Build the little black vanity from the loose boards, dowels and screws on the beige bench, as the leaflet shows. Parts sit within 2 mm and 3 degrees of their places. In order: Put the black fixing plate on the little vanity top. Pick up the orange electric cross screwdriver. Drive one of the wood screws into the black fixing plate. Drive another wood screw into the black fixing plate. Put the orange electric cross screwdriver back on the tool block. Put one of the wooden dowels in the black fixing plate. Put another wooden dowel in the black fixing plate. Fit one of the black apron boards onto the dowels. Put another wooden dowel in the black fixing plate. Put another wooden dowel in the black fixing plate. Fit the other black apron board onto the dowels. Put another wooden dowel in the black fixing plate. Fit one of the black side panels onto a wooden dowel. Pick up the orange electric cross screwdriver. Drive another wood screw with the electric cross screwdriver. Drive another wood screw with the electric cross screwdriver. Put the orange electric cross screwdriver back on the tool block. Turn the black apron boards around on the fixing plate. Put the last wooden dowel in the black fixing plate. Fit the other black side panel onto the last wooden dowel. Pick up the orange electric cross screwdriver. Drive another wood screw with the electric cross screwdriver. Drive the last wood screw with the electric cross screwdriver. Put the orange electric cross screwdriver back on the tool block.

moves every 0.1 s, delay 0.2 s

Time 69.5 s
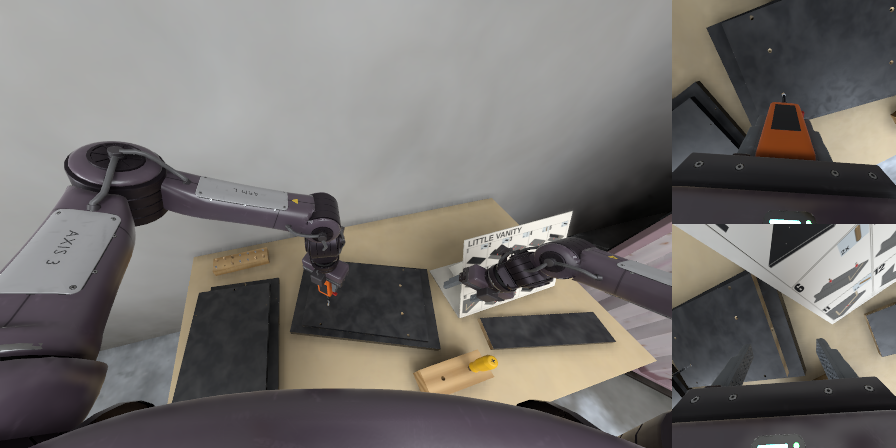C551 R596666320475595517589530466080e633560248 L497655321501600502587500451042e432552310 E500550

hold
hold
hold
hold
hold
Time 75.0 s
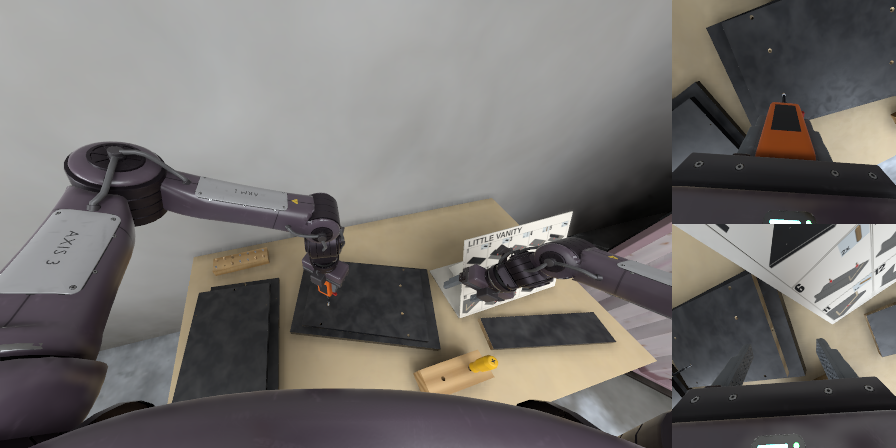C551 R596666320475595517589530466080e633560248 L497655321501600502587500451042e432552310 E500550

hold
hold
hold
hold
hold
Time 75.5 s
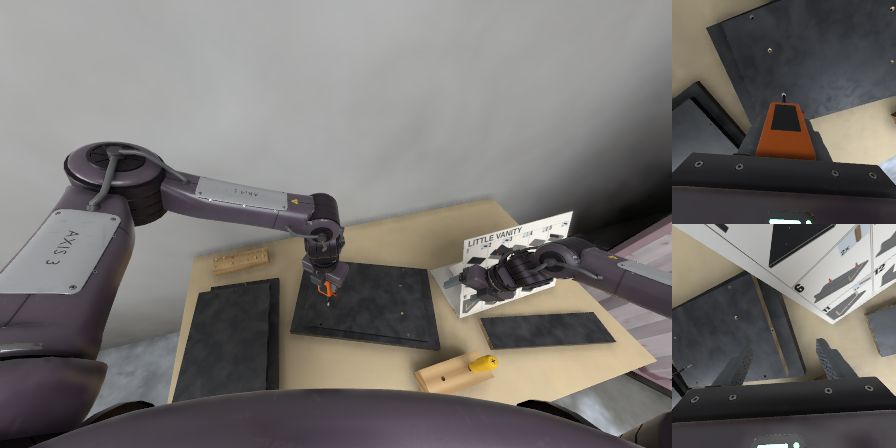C551 R596666320475595517589530466080e633560248 L497655321501600502587500451042e431552310 E500550

hold
hold
hold
hold
hold
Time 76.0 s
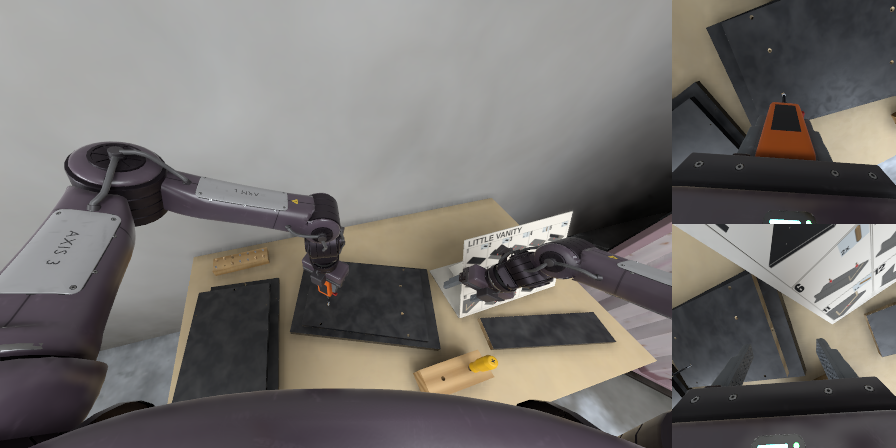C551 R596666320475595517589530466080e633560248 L497655321501600502587500451042e432552310 E500550

hold
hold
hold
hold
hold
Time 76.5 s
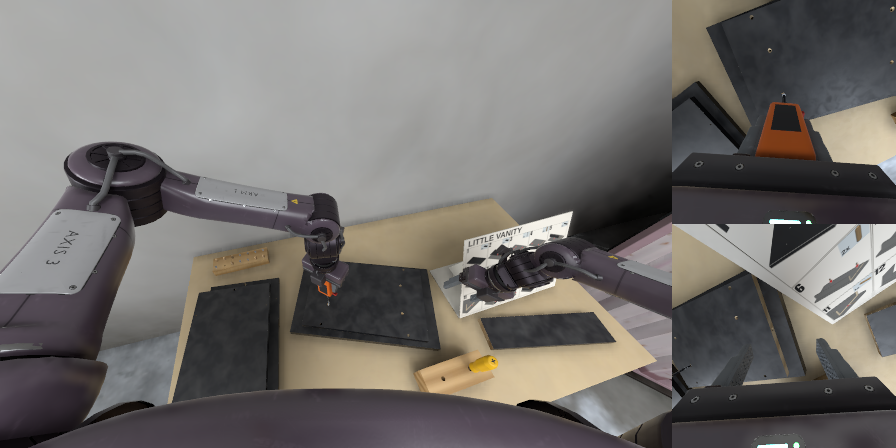C551 R596666320475595517589530466080e633560248 L497655321501600502587500451042e432552310 E500550

hold
L497513495
L496514492
L496514491
hold
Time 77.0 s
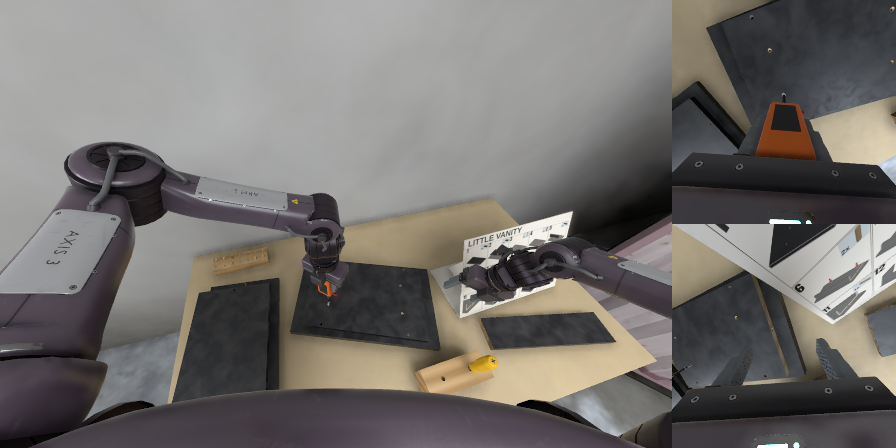C551 R596666320475595517589530466080e633560248 L497655321501600502587500451042e432552310 E500550

hold
hold
hold
hold
hold
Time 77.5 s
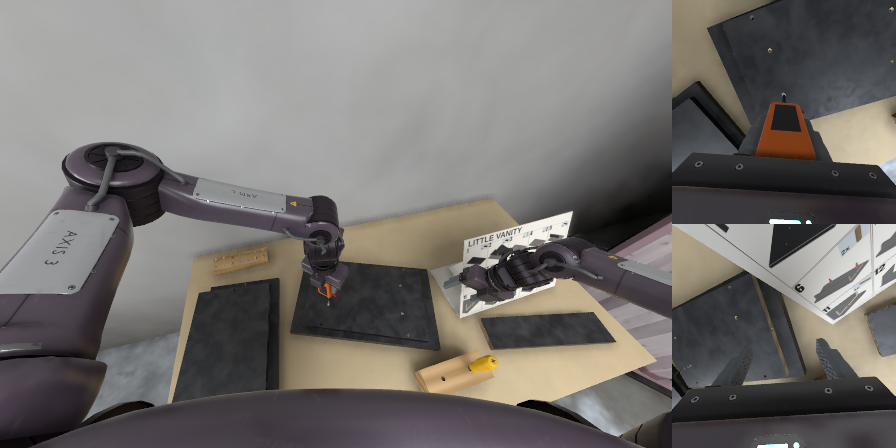C551 R596666320475595517589530466080e633560248 L497655320501600503587501451042e431552310 E500550

hold
hold
hold
hold
hold
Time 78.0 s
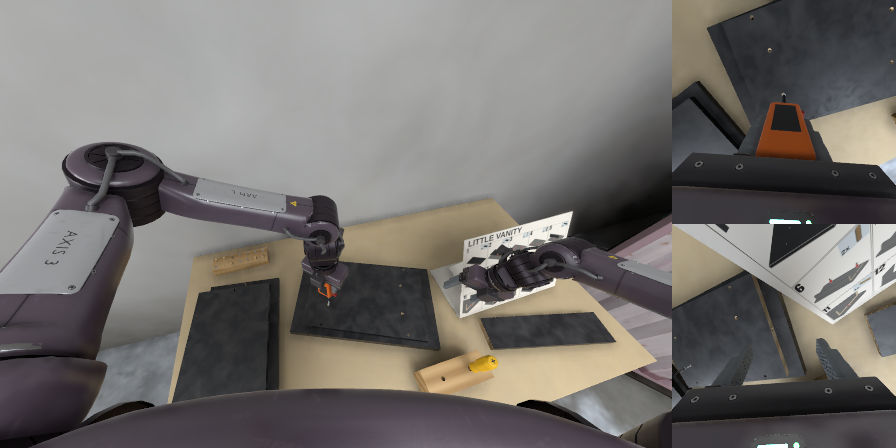C551 R596666320475595517589530466080e633560248 L497655320501600503587501451042e431553310 E500550

hold
hold
hold
L496515493
hold
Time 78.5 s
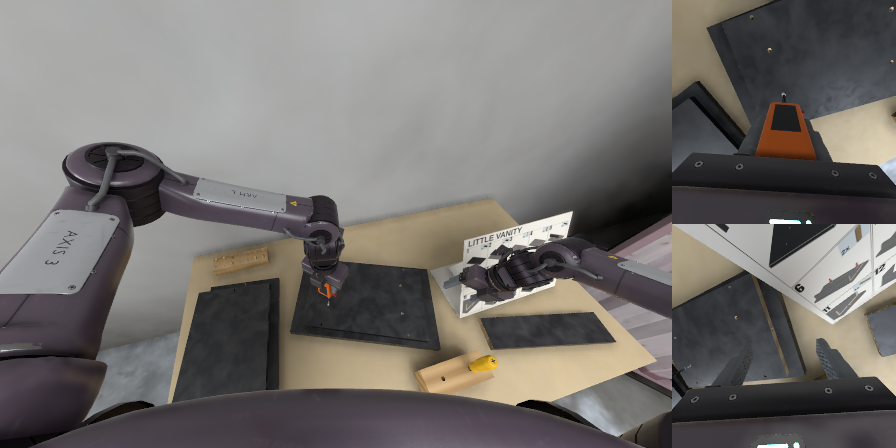C551 R596666320475595517589530466080e633560248 L497656320501600503587501451042e431553310 E500550

hold
L497514494
hold
hold
hold
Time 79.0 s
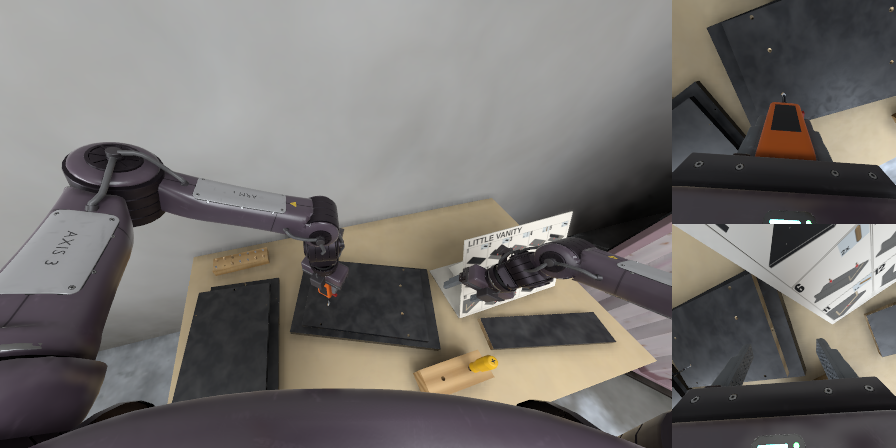C551 R596666320475595517589530466080e633560248 L497656320501600503587501451042e431553310 E500550

L496513494
L496514494
hold
hold
hold
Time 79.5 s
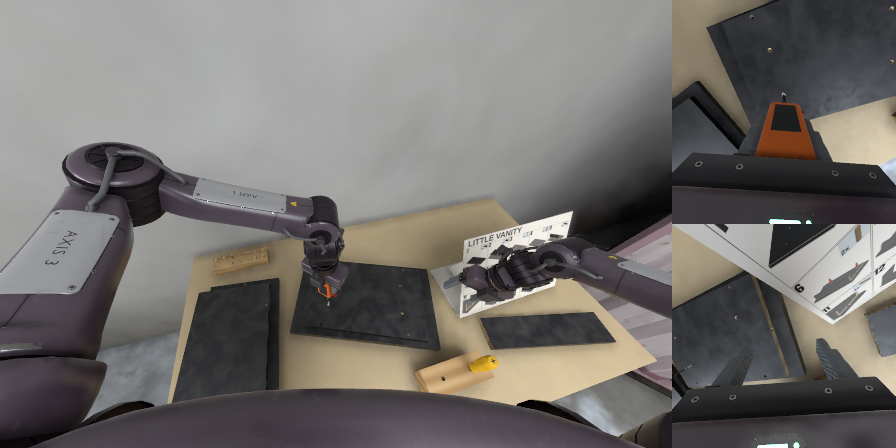C551 R596666320475595517589530466080e633560248 L497656320501600503587501451042e431553310 E500550

hold
hold
hold
hold
hold
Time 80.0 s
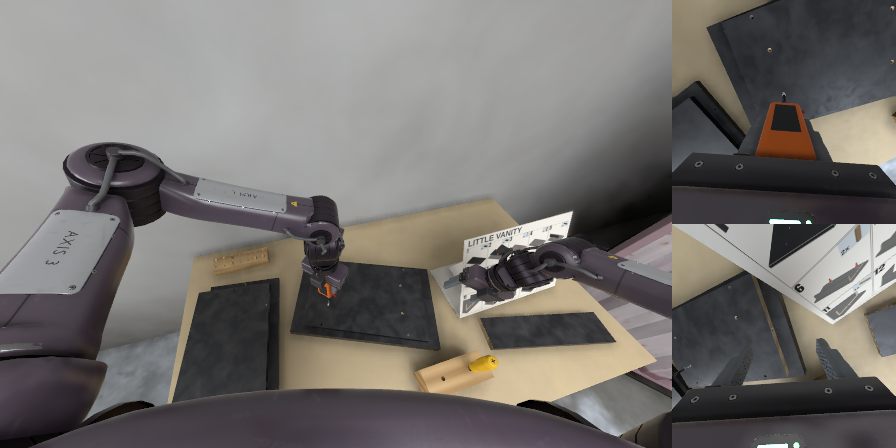C551 R596666320475595517589530466080e633560248 L497656320501600503587501451042e431553310 E500550

hold
hold
hold
hold
hold
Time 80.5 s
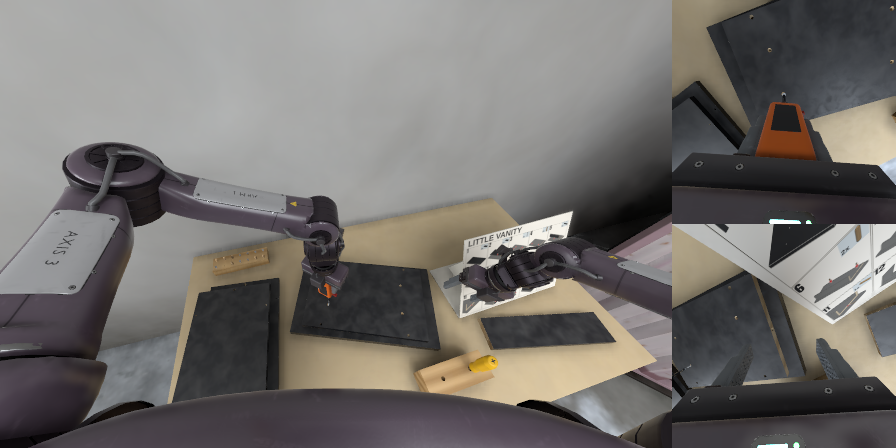C551 R596666320475595517589530466080e633560248 L497656320501600503587501451042e431553310 E500550

hold
L497515494
hold
L496514494
hold
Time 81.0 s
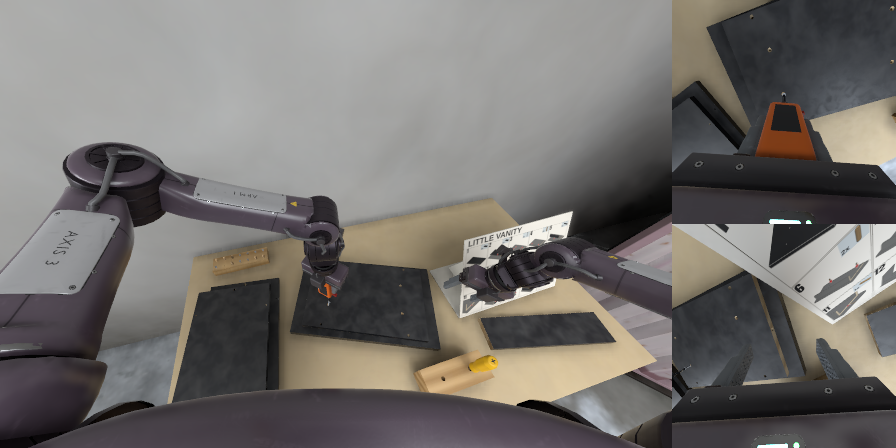C551 R596666320475595517589530466080e633560248 L497656320501600503587501451042e431553310 E500550

hold
hold
hold
hold
hold
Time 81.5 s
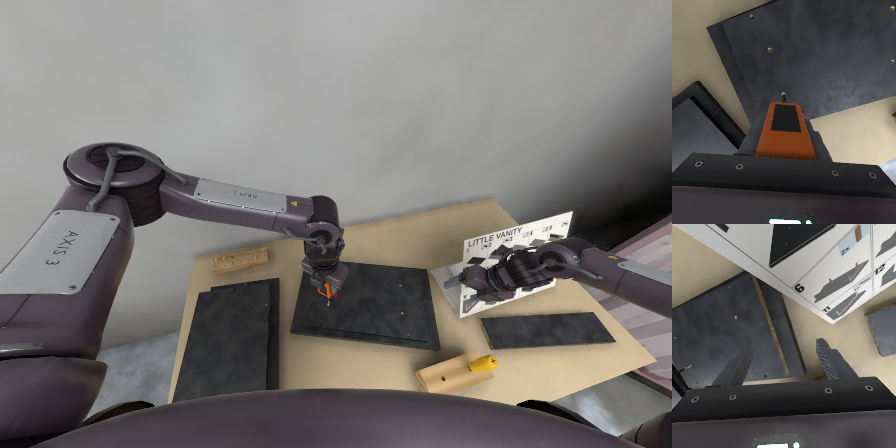C551 R596666320475595517589530466080e633560248 L497656320501600503587501451042e431553310 E500550

hold
hold
hold
hold
hold
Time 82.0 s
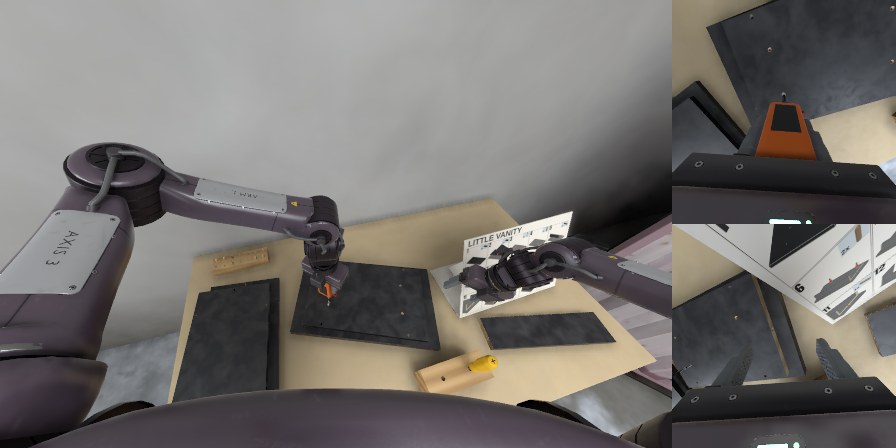C551 R596666320475595517589530466080e633560248 L497656320501600503587501451042e431553310 E500550

L497513494
hold
L497512495
L497513494
hold
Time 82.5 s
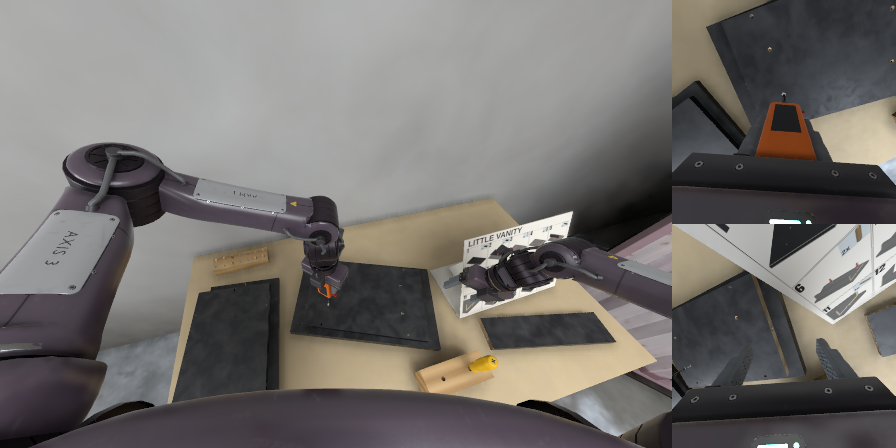C551 R596666320475595517589530466080e633560248 L497656320501600503587501451042e431553310 E500550

L497514494
hold
hold
hold
hold
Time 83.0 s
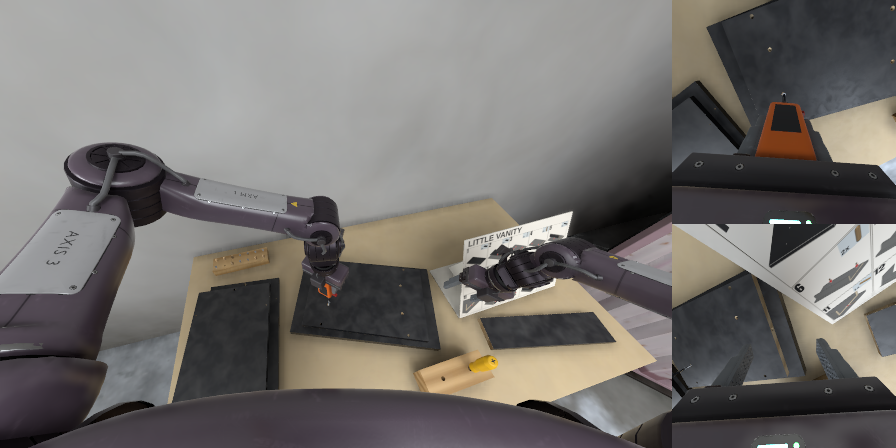C551 R596666320475595517589530466080e633560248 L497656320501600503587501451042e431553310 E500550

hold
hold
hold
hold
hold
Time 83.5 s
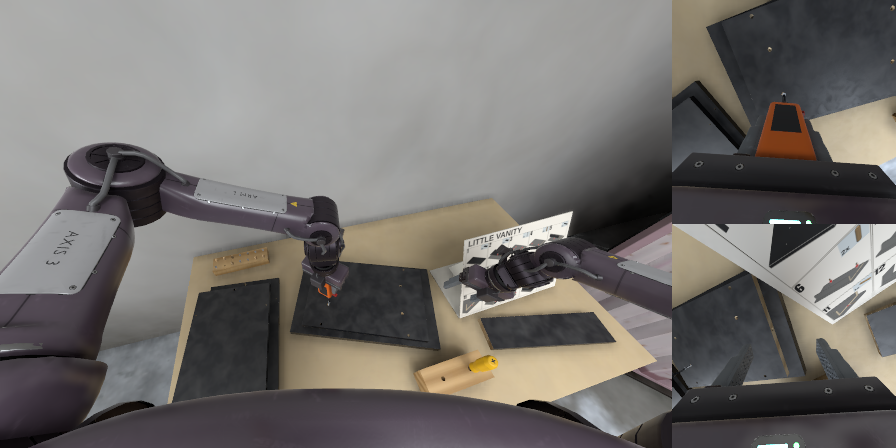C551 R596666320475595517589530466080e633560248 L497656320501600503587501451042e431553310 E500550

hold
hold
L496515494
hold
hold
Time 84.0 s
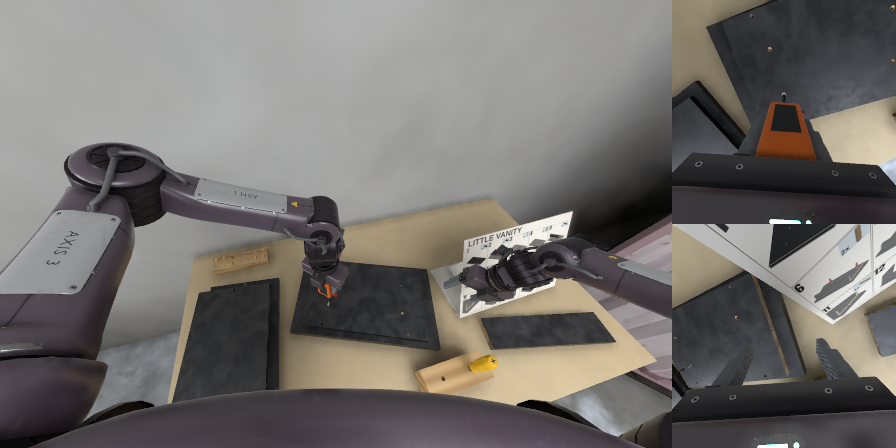C551 R596666320475595517589530466080e633560248 L497656320501600503587501451042e431553310 E500550

L497514495
hold
L497515495
hold
hold
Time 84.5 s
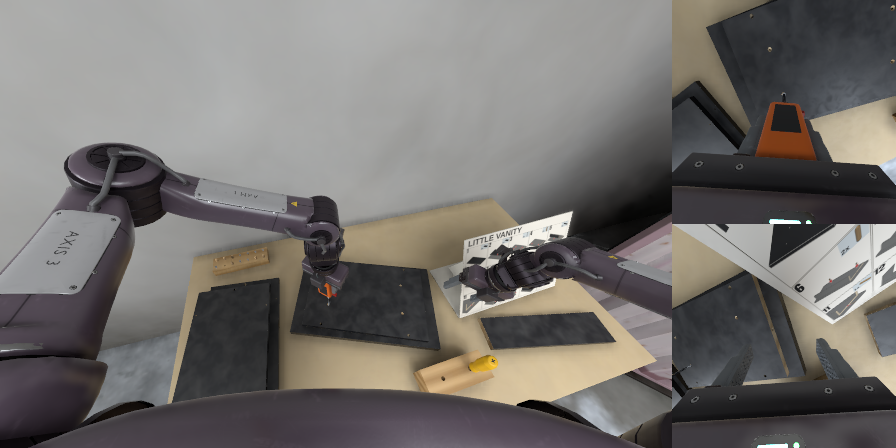C551 R596666320475595517589530466080e633560248 L497656320501600503587501451042e431553310 E500550

hold
L496515494
hold
hold
hold
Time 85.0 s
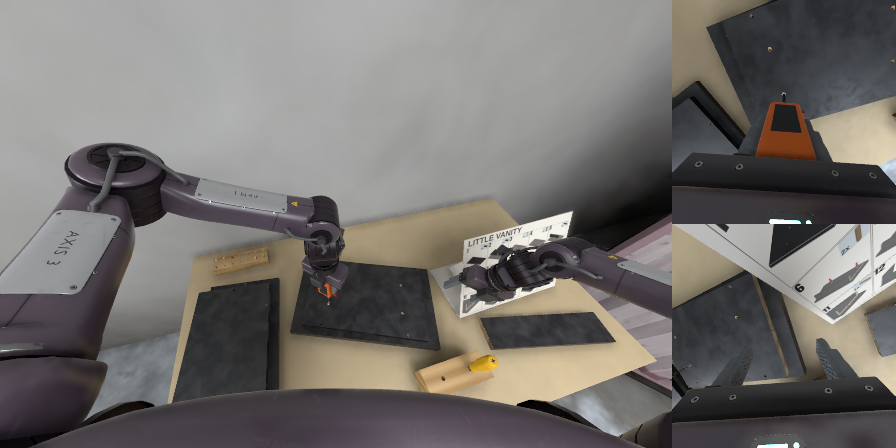C551 R596666320475595517589530466080e633560248 L497656320501600503587501451042e431553310 E500550

hold
hold
hold
hold
hold
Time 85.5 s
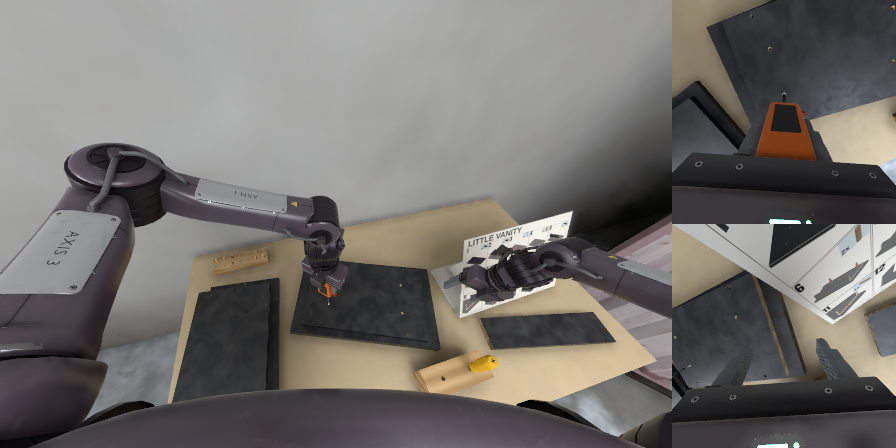C551 R596666320475595517589530466080e633560248 L497656320501600503587501451042e431553310 E500550

hold
L497515494
hold
hold
hold
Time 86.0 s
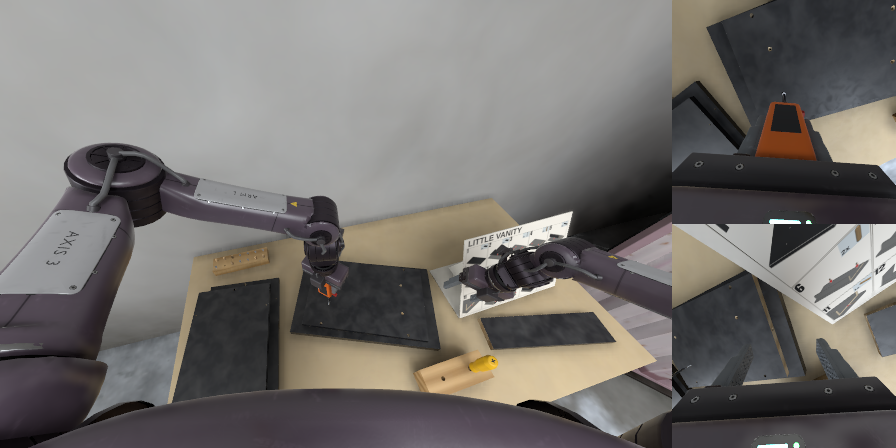C551 R596666320475595517589530466080e633560248 L497656320501600503587501451042e431553310 E500550

hold
hold
hold
hold
hold
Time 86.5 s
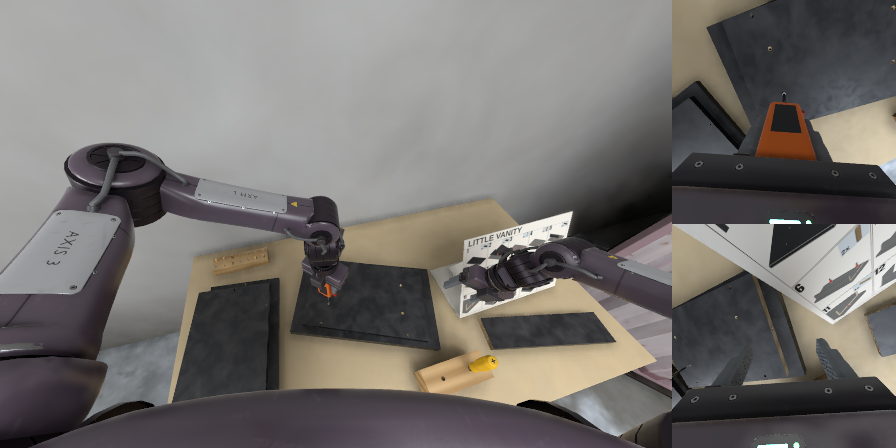C551 R596666320475595517589530466080e633560248 L497656320501600503587501451042e431553310 E500550

hold
hold
hold
hold
hold
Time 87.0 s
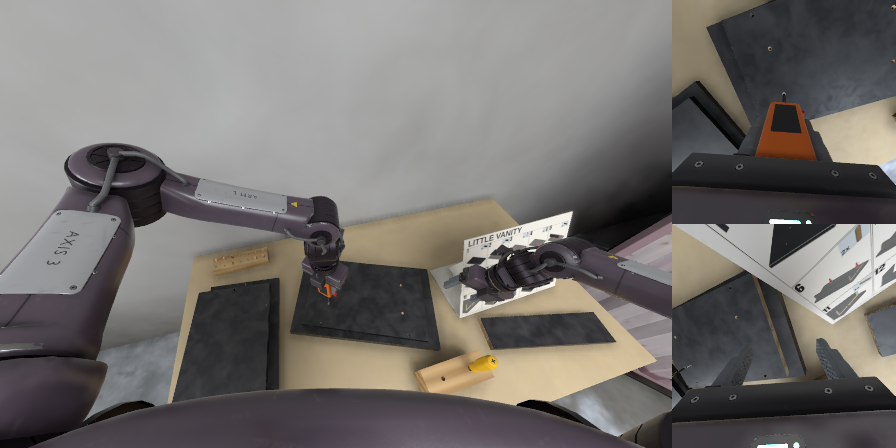C551 R596666320475595517589530466080e633560248 L497656320501600503587501451042e431553310 E500550

hold
hold
hold
hold
hold
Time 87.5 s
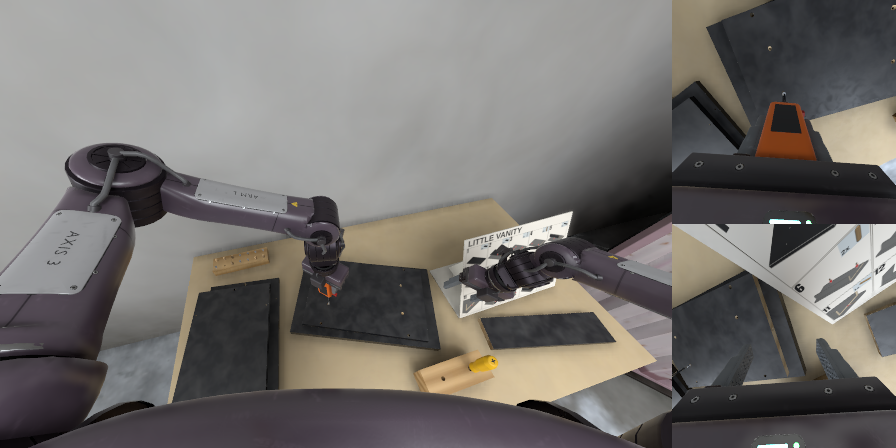C551 R596666320475595517589530466080e633560248 L497656320501600503587501451042e431553310 E500550

hold
hold
hold
hold
hold
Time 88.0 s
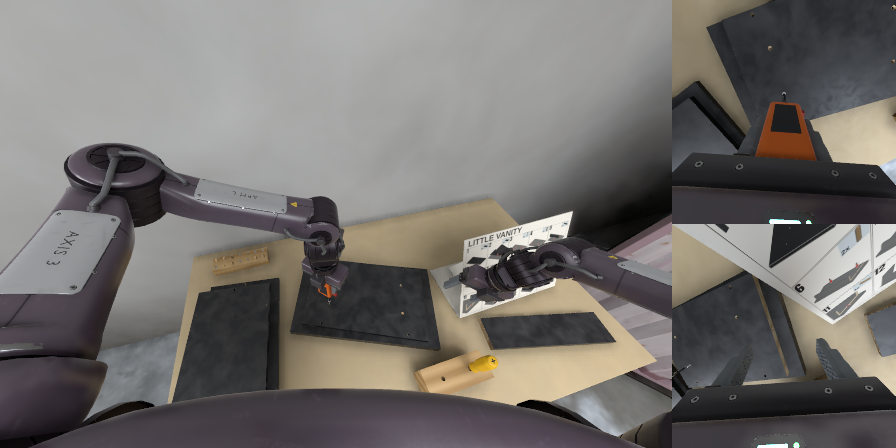C551 R596666320475595517589530466080e633560248 L497656320501600503587501451042e431553310 E500550

hold
hold
L497515494
hold
hold
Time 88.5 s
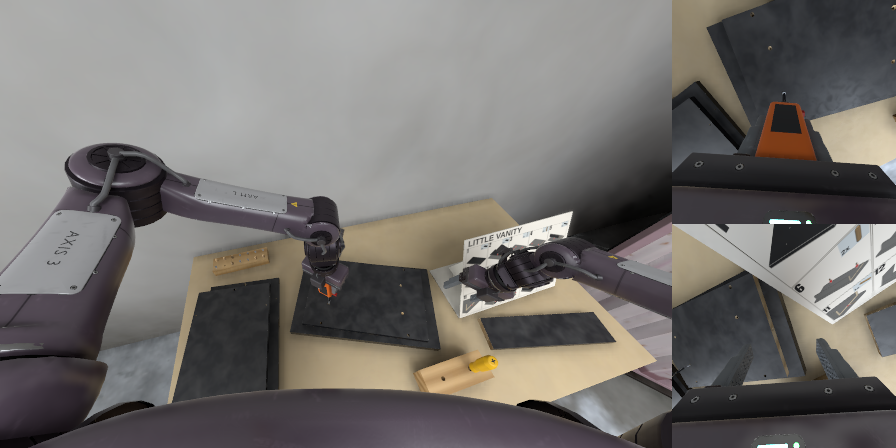C551 R596666320475595517589530466080e633560248 L497656320501600503587501451042e431553310 E500550

hold
hold
hold
hold
hold
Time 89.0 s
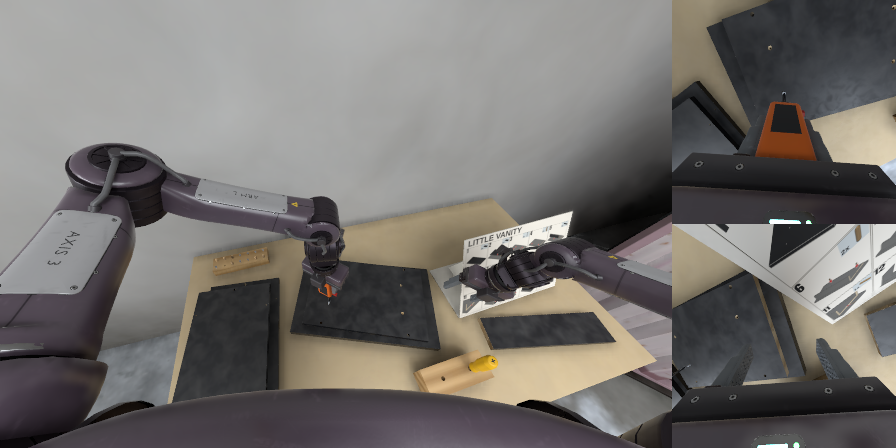C551 R596666320475595517589530466080e633560248 L497656320501600503587501451042e431553310 E500550

hold
hold
hold
hold
hold
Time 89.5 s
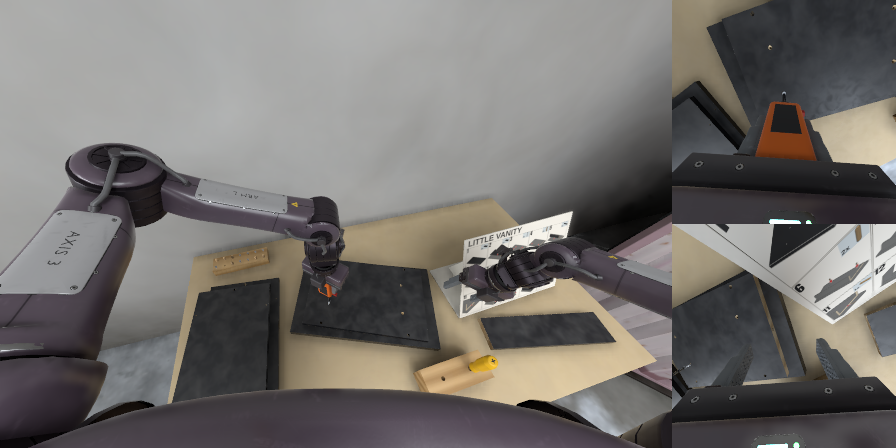C551 R596666320475595517589530466080e633560248 L497656320501600503587501451042e431553310 E500550

hold
hold
hold
hold
hold
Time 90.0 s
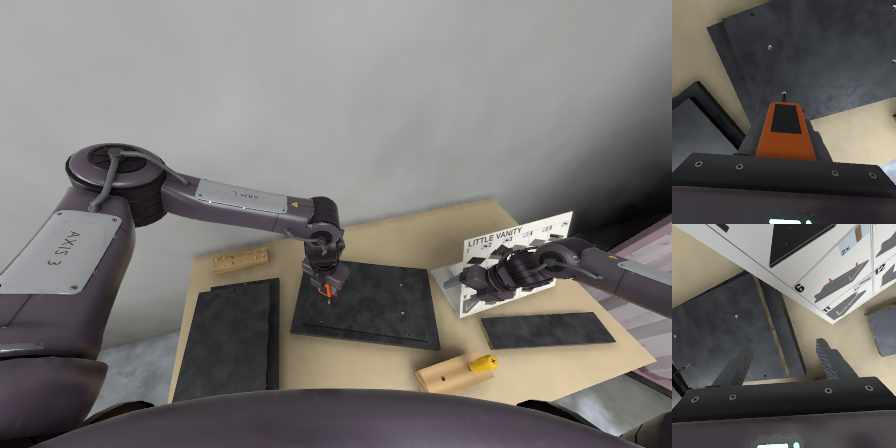C551 R596666320475595517589530466080e633560248 L497656320501600503587501451042e431553310 E500550

L497514494
hold
hold
hold
hold
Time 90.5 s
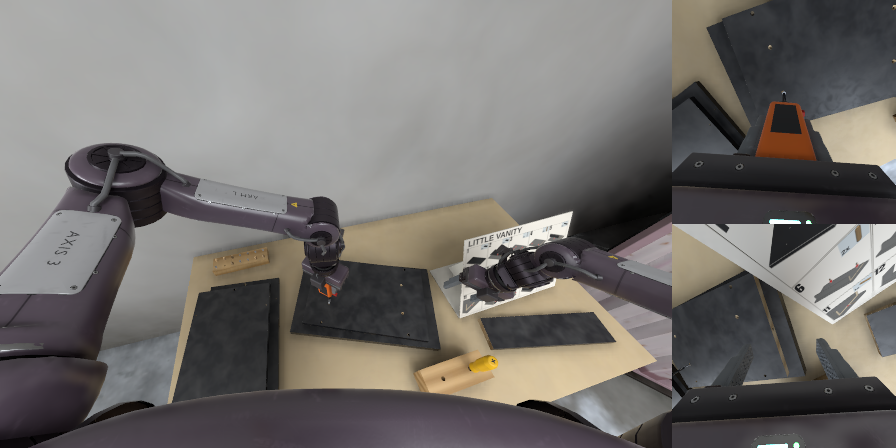C551 R596666320475595517589530466080e633560248 L497656320501600503587501451042e431553310 E500550

L497515494
hold
hold
hold
hold
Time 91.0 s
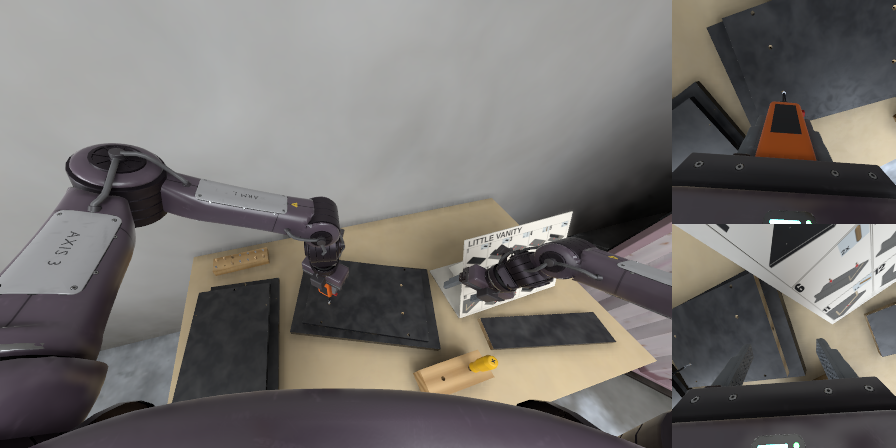C551 R597666320475595517589530466080e633560248 L497656320501600504587501451042e431553310 E500550

L496514493
hold
hold
hold
hold
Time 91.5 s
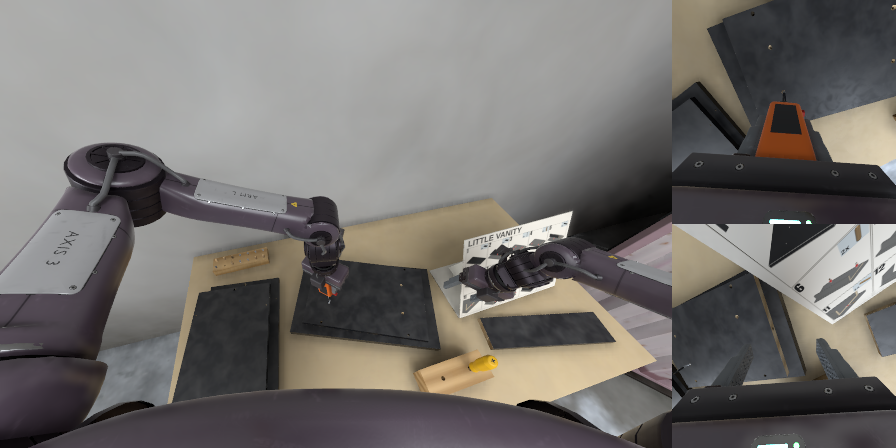C551 R596666320475595517589530466080e633560248 L497656320501600504587501451042e431553310 E500550

L499499499500500500500
hold
hold
hold
hold
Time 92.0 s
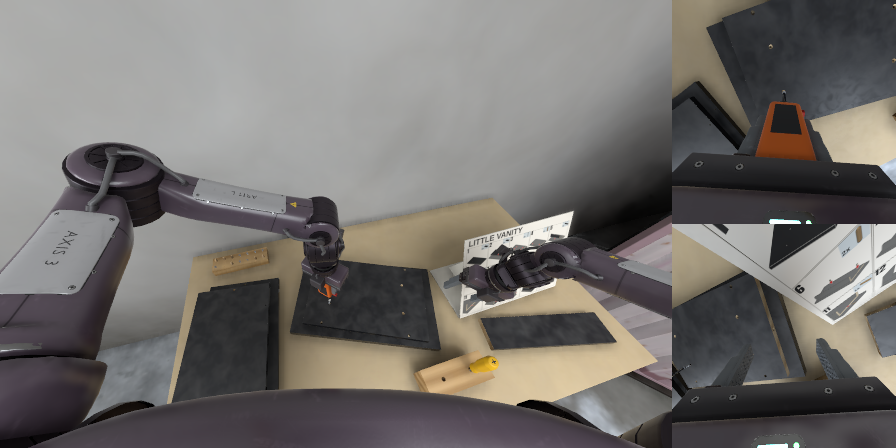C551 R596666319475595517589530466080e633559246 L497656319501600503587501451042e431553309 E500550

hold
L499496501
L500494503
L500493503
L500493503
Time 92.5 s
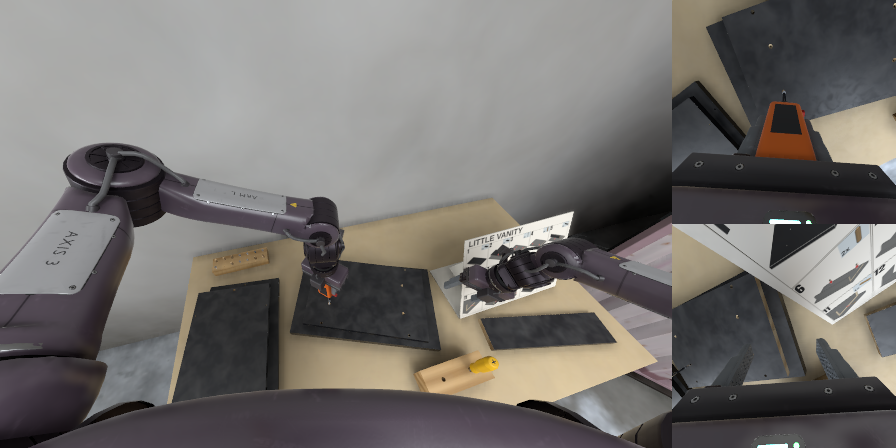C551 R596666319475595517589530466080e633559246 L497656319501600503587501451042e431552309 E500550

L500492503
L500493501
hold
L499498499
hold
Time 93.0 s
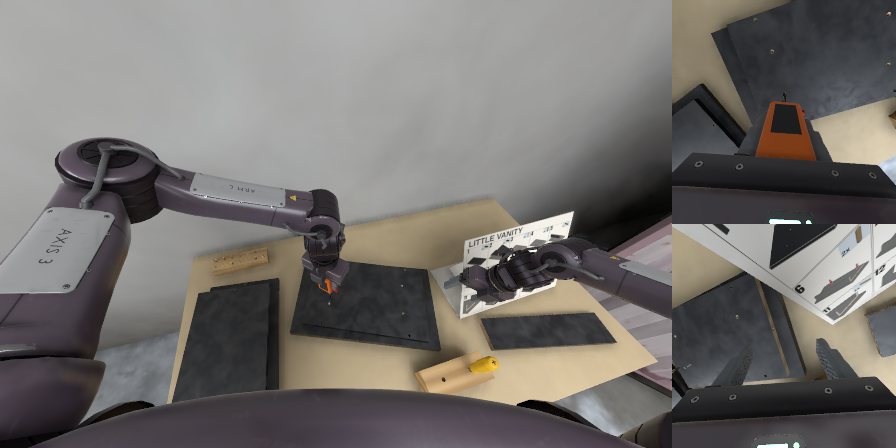C551 R596666319475595517589530466080e633559246 L498652321501600503587501451042e431551309 E500550

hold
R492502500499501499530 L499499499
R482505502498503498500
R470508505497504496500
R460511507496506495500
R453513508495507495500
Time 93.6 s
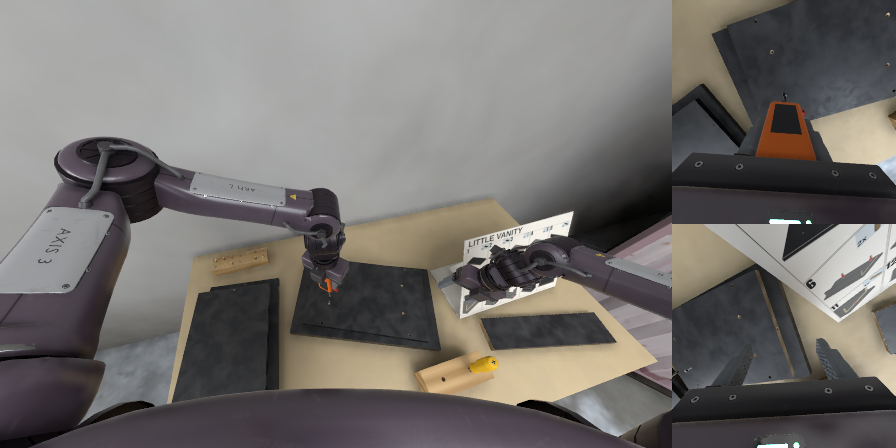C551 R591668320478596516589527463080e632560249 L498652322501600503587501451042e431551309 E500550

R451514508495507494500
R451514507495507493500
R451514507495508494500e466516549
R451514507495508494500
R452513508495507494500
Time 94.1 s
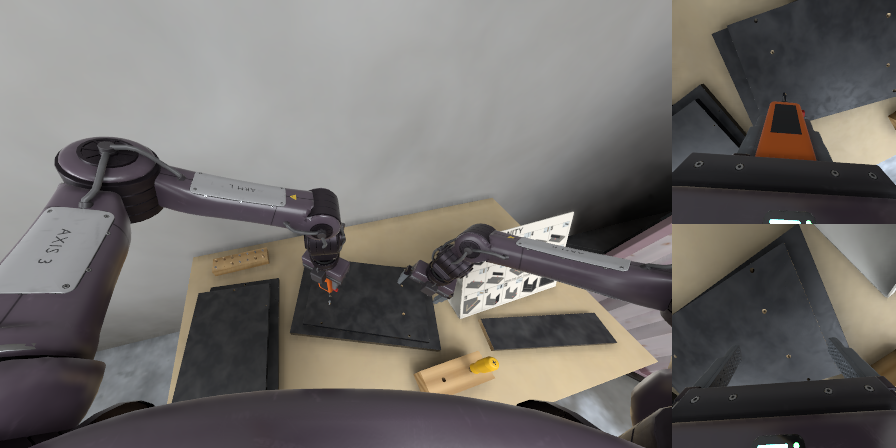C551 R566676325490599508585513449110e622570272 L498652321501600503587501451042e431551309 E500550

R458516506496506495500
R465518505497505496500
R478521502498503497500
R489523501
R496521500500501500500
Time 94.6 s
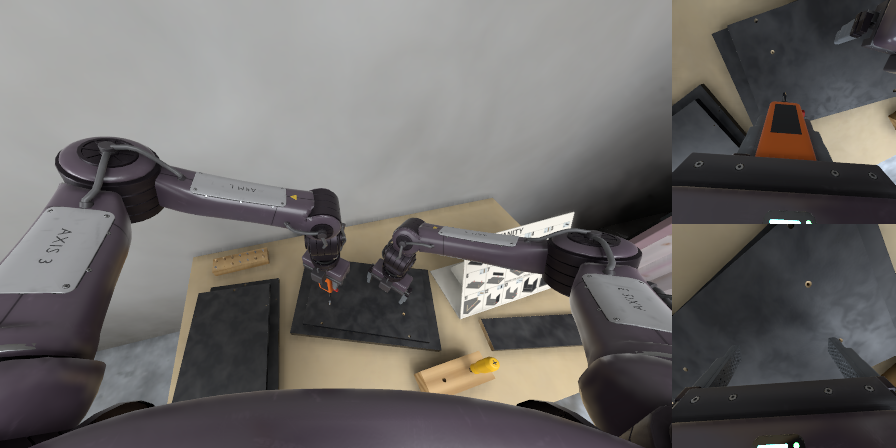C551 R544685329499600500579501439110e601579292 L498652321501600503587501451042e432550308 E500550

R499516499
R500512499
R500508499
R500507499
hold
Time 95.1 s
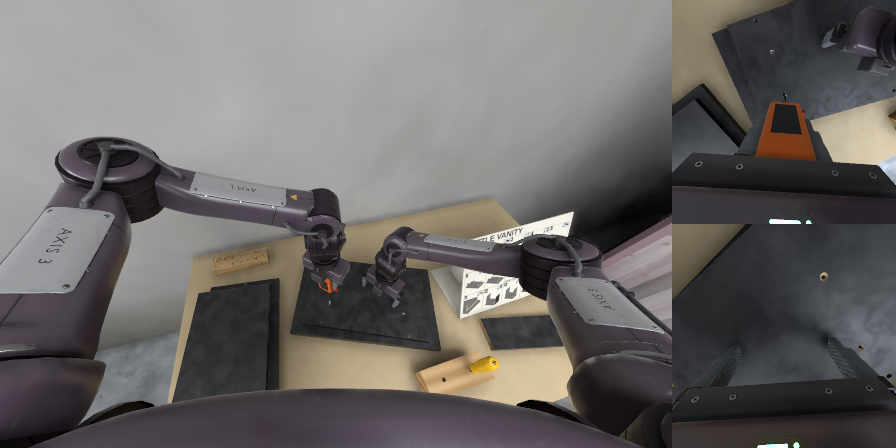C551 R542694330500600500578500438110e594585294 L498652321501600503587501451042e432551309 E500550

R500508497500499500500
R500508496
R499508495500498500500
R498508494
R497508493500498500500
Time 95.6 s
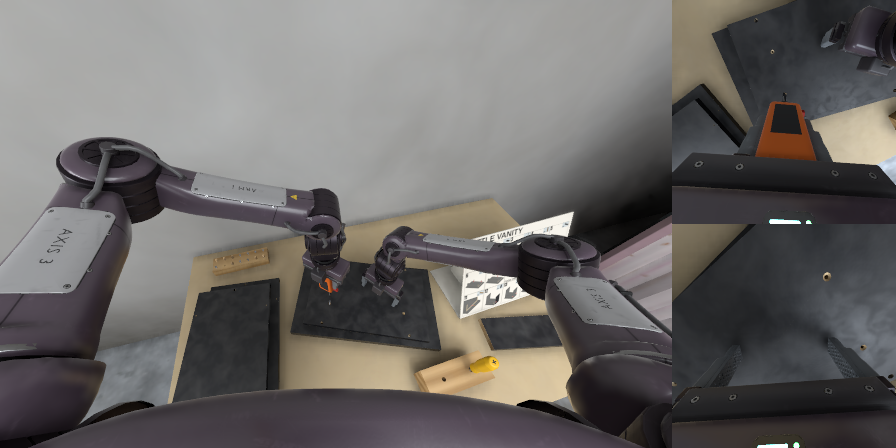C551 R542694330500600500579500438109e594585294 L498652322501600503587501451042e432551309 E500550

R497508492
R498508492499499500500
R498508492499499500500
hold
hold
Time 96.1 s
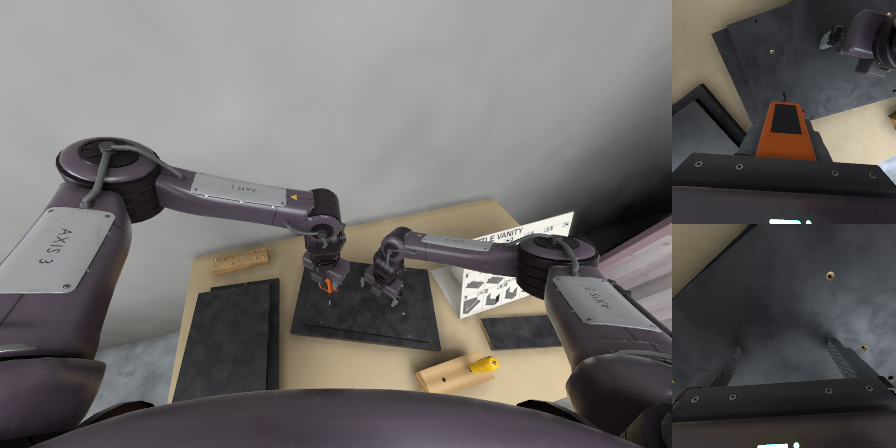C551 R541694330500600501580500440109e593585294 L498652321501600503587501451042e432551309 E500550

hold
R499504495 L498497499
R498500497499499500500 L497495498499500501500
R496489504501497500500 L495492497498500501500
R492478512502494499500 L494490497498500501500
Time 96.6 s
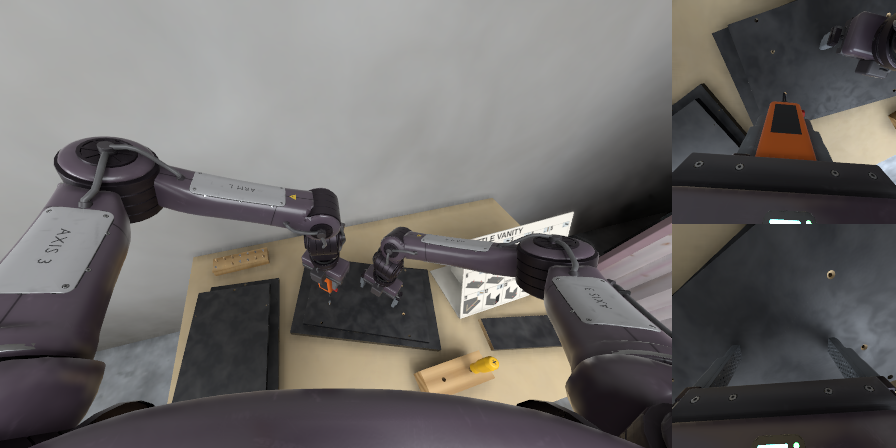C551 R541694329500600500580500441110e593585294 L498652321501600503587501451042e431550309 E500550

R489470522503491498500 L493489496498500501500
R484470529504489498500 L493490495497500501500
R482477536505486498500 L494492497
R480487540505484498500e467489517 L496494498498500500500
R479498541506484498500
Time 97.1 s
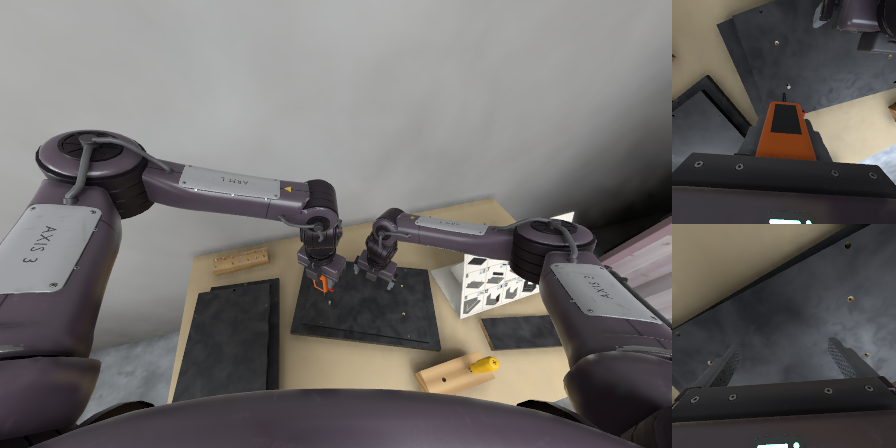C551 R535682341502600506589501454110e590579298 L495647320499600498587500451042e430548308 E500550

R479507540507484497500
R481515535506486498500
R484519529505488499500
R490517520504491499500
R494512512503494499500
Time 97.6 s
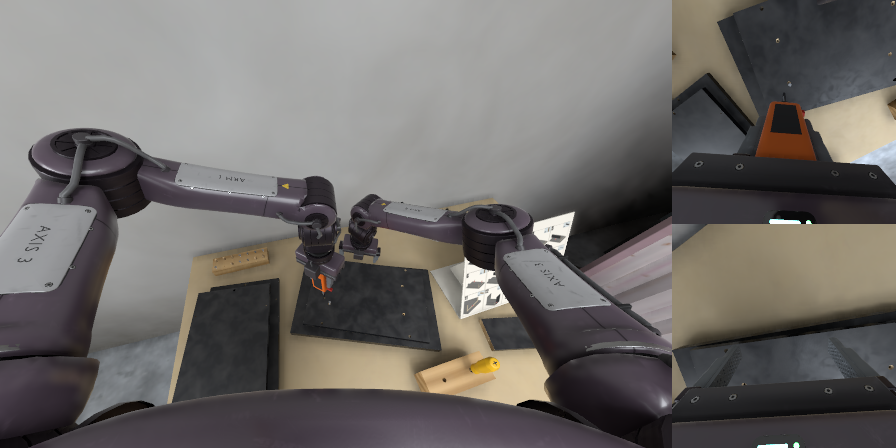C551 R524685362503599517598500482110e570578305 L494646319499600497587499451042e429547307 E500550

R497506505
hold
hold
hold
hold
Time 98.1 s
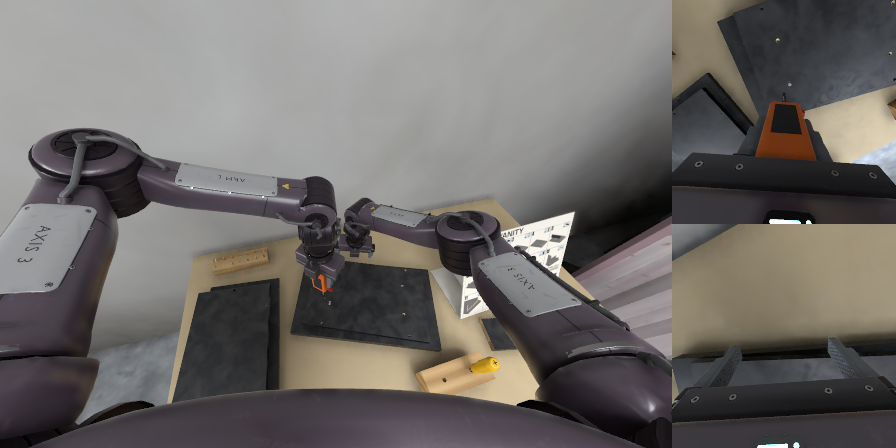C551 R522689368502598520599500489110e560581304 L494646319499600497587499451042e429547308 E500550

hold
R501499498
R501499497 L501498498
hold
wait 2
R501501499 L500499499
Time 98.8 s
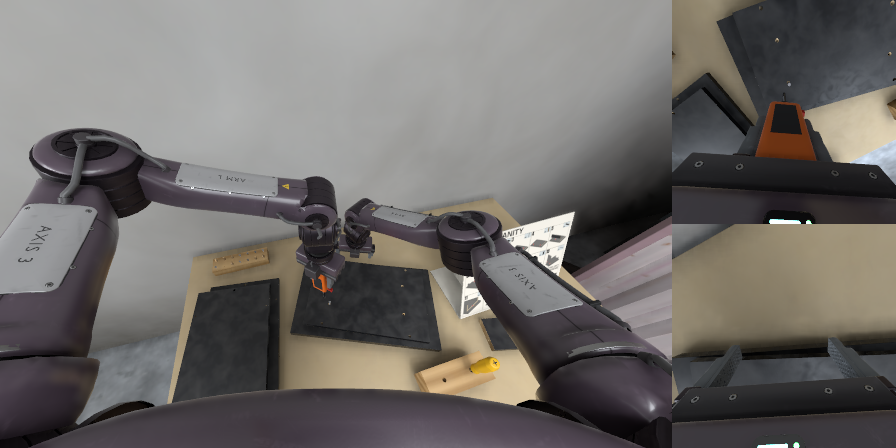C551 R522689367502598520599500489110e561581304 L494646319499600497587499451042e429547308 E500550

R501505498
R501509498
R500511498501500500500
R500510496
R501508495
R500504495
